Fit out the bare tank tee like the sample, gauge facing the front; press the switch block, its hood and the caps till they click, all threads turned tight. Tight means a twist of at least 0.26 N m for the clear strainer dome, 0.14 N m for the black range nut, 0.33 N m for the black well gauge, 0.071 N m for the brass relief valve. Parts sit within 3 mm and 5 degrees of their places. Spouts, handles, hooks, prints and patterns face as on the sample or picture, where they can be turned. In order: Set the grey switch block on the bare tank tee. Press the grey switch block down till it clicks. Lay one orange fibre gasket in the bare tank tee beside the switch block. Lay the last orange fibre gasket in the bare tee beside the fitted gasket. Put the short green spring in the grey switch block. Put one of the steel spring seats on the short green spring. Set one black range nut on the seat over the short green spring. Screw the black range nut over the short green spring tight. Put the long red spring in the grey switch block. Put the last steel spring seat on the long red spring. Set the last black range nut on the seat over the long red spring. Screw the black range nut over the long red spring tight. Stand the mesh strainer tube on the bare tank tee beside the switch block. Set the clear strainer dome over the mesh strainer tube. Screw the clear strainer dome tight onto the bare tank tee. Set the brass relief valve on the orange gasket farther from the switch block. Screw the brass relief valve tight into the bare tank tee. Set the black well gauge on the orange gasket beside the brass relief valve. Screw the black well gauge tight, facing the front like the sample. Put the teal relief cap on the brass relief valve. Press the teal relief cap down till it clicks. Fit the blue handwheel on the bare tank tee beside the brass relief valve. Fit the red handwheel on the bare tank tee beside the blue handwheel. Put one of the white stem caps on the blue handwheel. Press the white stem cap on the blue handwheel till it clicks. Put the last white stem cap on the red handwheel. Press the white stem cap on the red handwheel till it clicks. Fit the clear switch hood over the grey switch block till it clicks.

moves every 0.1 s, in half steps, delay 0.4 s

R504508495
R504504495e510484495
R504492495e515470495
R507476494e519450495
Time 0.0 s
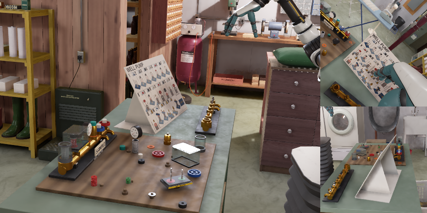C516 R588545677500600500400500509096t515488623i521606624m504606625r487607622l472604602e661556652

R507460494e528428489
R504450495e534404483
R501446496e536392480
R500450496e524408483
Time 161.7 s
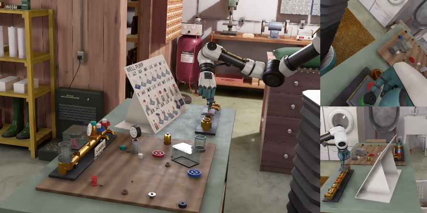C516 R563625694500600500502500400012t515527624i515566625m506543574r490541566l478539560e633590694

R502502501502556501500t504534485i506467483m500500497r500500497
R502500501499572502500t505538482i507464480m500500497l501501497
R503500499499574502500m500500497r500500497
R503500499500574500500m500500497r500500497l500500498
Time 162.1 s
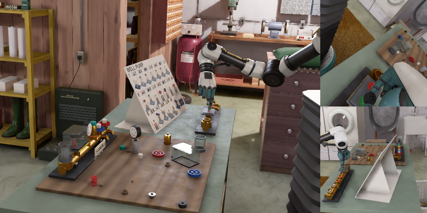C516 R563625694500600500501500400009t515529624i515562626m506543574r490541566l478539560e633590694

R501500498500574500500m500500497l500500498
R501500498500574500500m500500497r500500497l500500498
R501500498499574502500
R501500498501576503500t507536482m500500497r500501497l500501498
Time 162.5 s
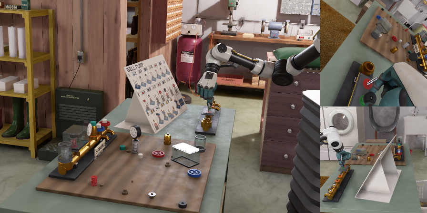C516 R563625694500600501459501409005t514532624i516561625m506543571r490541563l479540557e647590703

R501500496502576501500
R501500496500574500500m500500497r500501498l500501498
R501500496500574500500
R501500496500574500500m500501498r500501498l500501498
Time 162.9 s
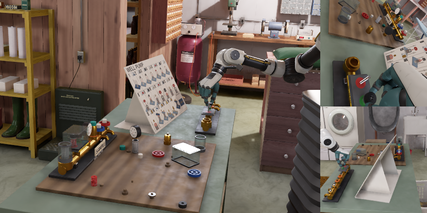C516 R563625695501600500419501441005t514532624i516561625m506544567r490540560l479540554e660588708

R501500496502576501500
R501500496502574501500
R501500496500574500500
R499500497501576498500
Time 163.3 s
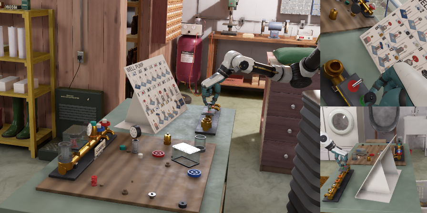C516 R563625695501600500401501488005t514532623i516561625m506544564r490541557l478541552e665594704

R500500496501576498500
R500500496501576498500
R500500496501574498500
R500500496503574499500
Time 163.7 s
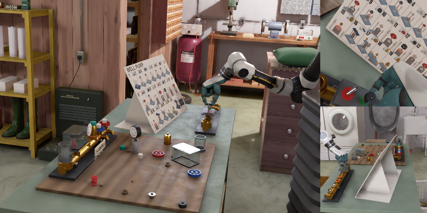C516 R563625695500600500405500532006t514532623i516561625m506545563r490542556l478542551e661607687

R500500496503574499500
R500500496500576500500
R499500497500570500500
R499498497500546500500t508536482m500501500r499501500
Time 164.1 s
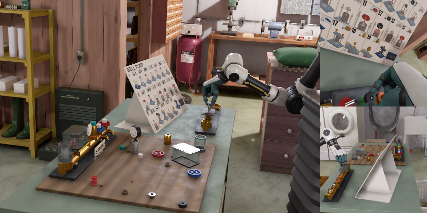C516 R563625695500600499439501579006t514532623i516561625m506545563r490542556l478542551e651613669

hold
hold
hold
Rt505528488i505472487
